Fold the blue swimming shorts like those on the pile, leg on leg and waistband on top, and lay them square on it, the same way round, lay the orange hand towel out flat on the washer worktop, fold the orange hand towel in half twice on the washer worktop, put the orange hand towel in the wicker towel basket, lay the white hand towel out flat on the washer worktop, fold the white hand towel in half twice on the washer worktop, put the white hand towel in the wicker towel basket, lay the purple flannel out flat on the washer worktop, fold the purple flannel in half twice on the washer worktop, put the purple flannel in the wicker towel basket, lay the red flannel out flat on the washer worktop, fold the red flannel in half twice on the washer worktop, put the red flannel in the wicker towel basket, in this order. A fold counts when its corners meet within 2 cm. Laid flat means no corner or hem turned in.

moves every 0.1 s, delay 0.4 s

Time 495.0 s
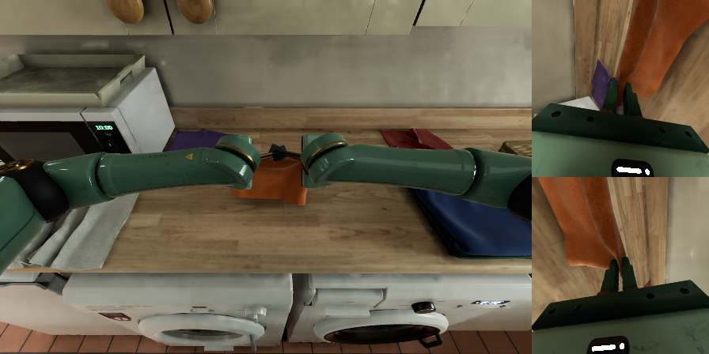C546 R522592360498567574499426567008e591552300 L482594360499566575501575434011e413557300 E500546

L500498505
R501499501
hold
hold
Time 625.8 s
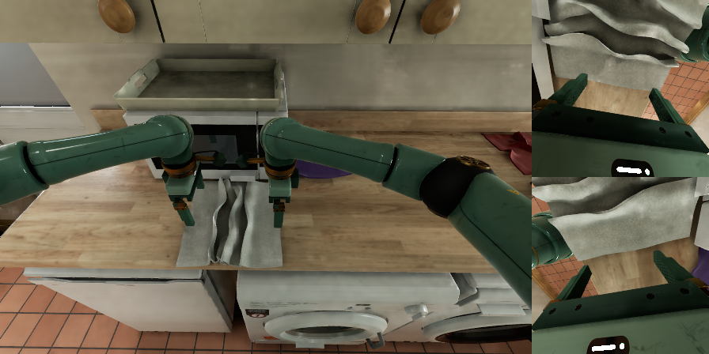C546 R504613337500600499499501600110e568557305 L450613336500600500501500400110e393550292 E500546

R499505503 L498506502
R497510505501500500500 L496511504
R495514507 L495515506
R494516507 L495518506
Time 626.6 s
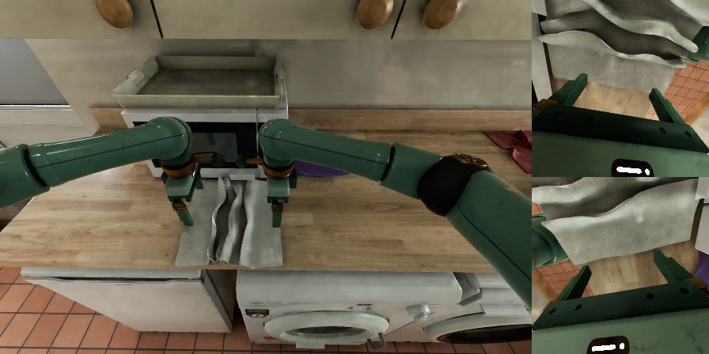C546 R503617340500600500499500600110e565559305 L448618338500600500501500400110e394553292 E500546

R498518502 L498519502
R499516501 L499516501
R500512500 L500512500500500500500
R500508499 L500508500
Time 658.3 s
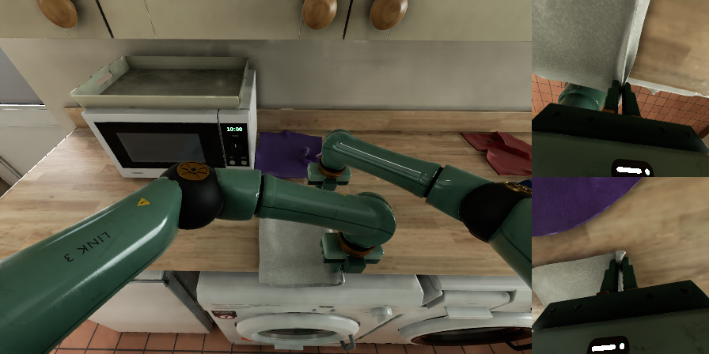C546 R540630363500598519600500501009e587565298 L540631303500600500600500501008e473555297 E500546

B500458500
B500463500
B500471499
B500482499
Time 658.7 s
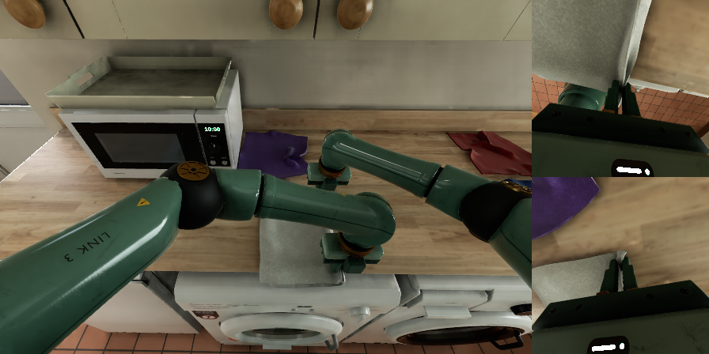C546 R539630363500598519600500501009e587565298 L540631303500600500600500501008e473555297 E500546

hold
hold
hold
hold
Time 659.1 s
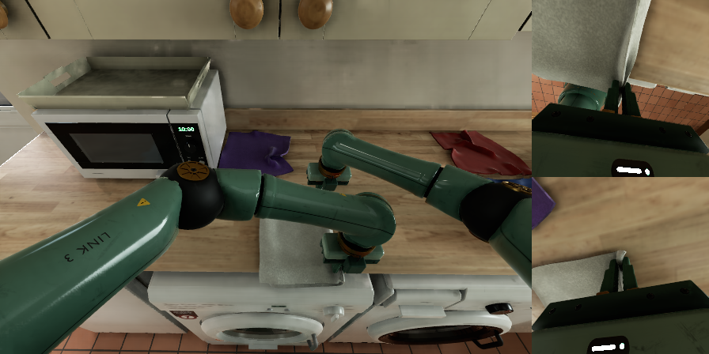C546 R539630363499598519600501501009e584565298 L539631303500600500600500501008e470555297 E500546

hold
hold
hold
R496493500 L496493500
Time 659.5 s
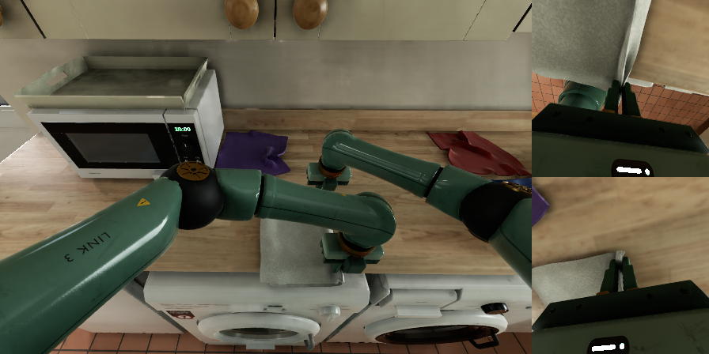C546 R539630363500598519600500501009e585565298 L540631303500600500600500501008e471555297 E500546

R492485500501500500500 L493486500
R488479500 L489480500
R485475500502500500500 L486477499
R483473501 L484475500
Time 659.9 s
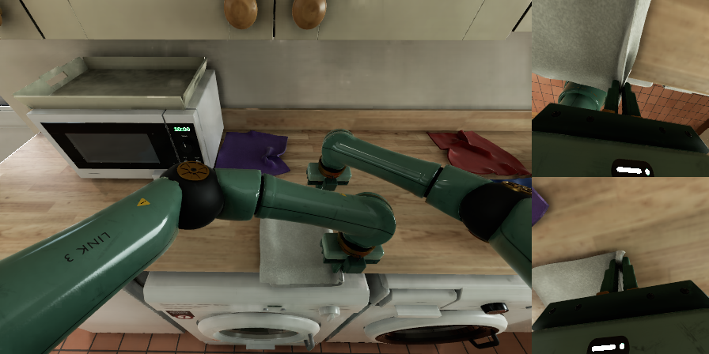C546 R539630363500598519600500501009e584565298 L539631303500600500600500501008e470554297 E500546

R482474501502499500500 L484475500
R482475500 L483476499
R482475500502500500500 L483477499
R482475500502500500500 L482477499
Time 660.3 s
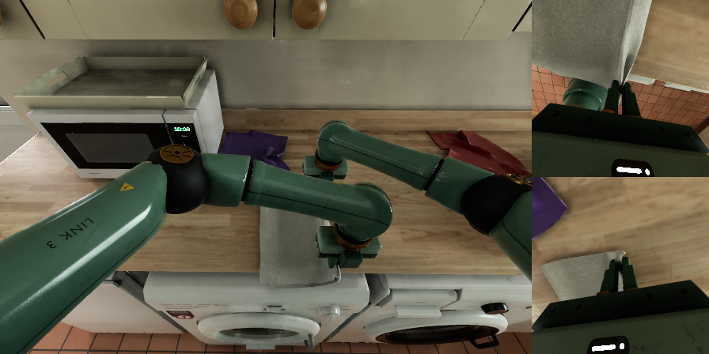C546 R534621363500598522600500501009e583561300 L534622303500600501600500501008e463548302 E500546

R481476500502500500500 L481477500
R480476501502500500500 L481477500
R479477500503500500500 L480477500
R479477500 L479478499
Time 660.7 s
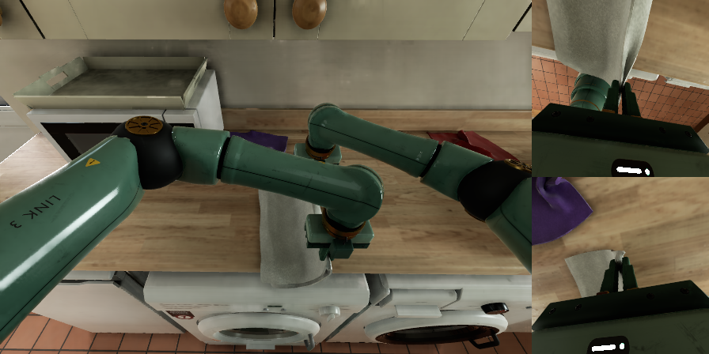C546 R526610363500597524600500501009e580556303 L527612303501600501600499501008e456540305 E500546

R479477500502500500500 L479478499
R479478500503500500500 L479478499
R478479500503500500500 L478479499
R478479499503500500500 L478480499
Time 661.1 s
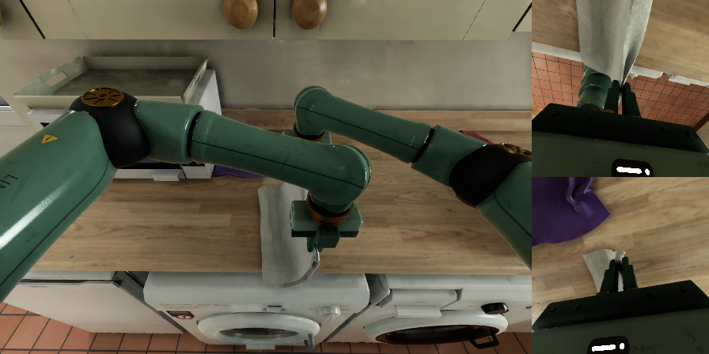C546 R518601363500596527600500501009e574551306 L519602303501600501600499501008e447532306 E500546

R478479500503500500500 L478480499
R477479500 L477479499e478487498
R477479499502500500500 L477479499e477488496
R476480500503500500500 L476481500e477487495
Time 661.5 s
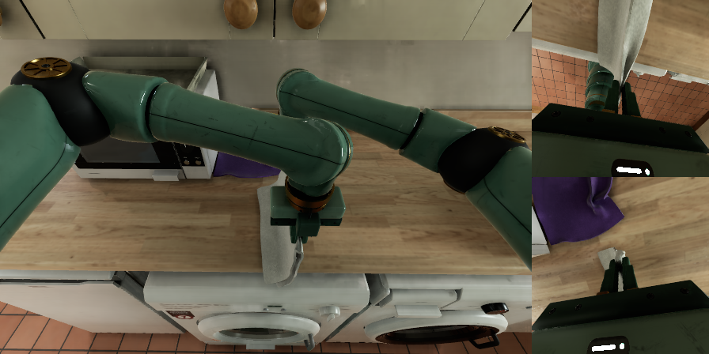C546 R509591363500595530600500501009e567545308 L509593303501600501600499501008e437525306 E500546

R476482500503500500500 L476482500e476487494
R475483500503500501500 L475483499e475489493
R475486499503500501500 L475486499e475493493
R477488499 L477489499
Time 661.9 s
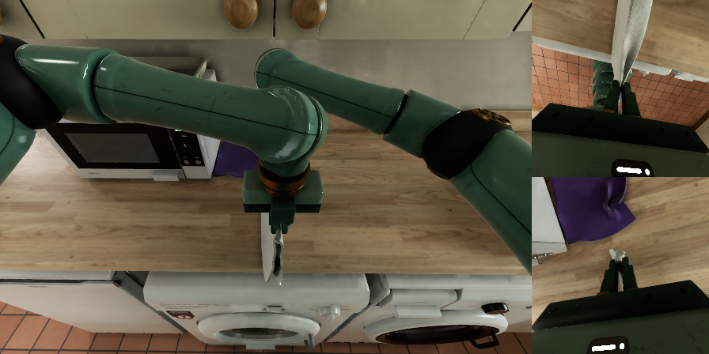C546 R499582363500594534600500501009e559540309 L500584303501600500600499501008e427518304 E500546

R479491499 L480491500
R484495499 L484495499
R489496500 L489497499
R495497500 L494498499
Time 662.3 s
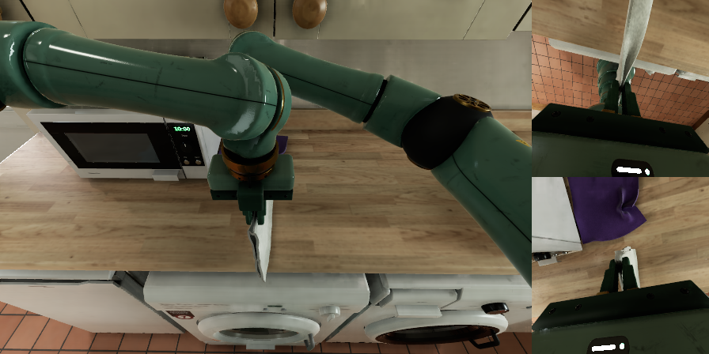C546 R488576363499593537600500501009e549536308 L489578303501600500600499501008e416515301 E500546

R498499500
hold
hold
hold
